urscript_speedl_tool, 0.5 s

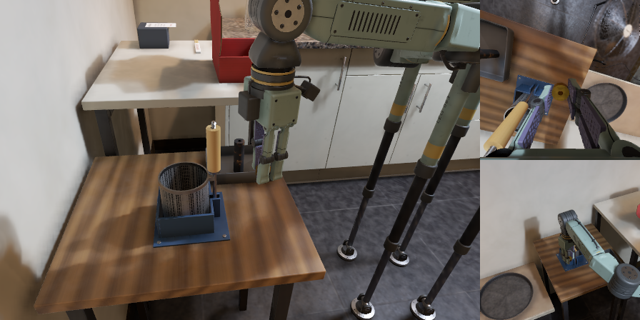R 52 304 444, 0 100 0, 43 0 -90, 27. Base. Camera 479, 2 55 83, 100 -3 0

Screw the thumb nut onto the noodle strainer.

speedl(in_tool([-0.021, -0.041, -0.135, -0.01, 0.00, -1.89]), a=5)
rq_move(209)
set_base([0.000, 0.000, 0.000])
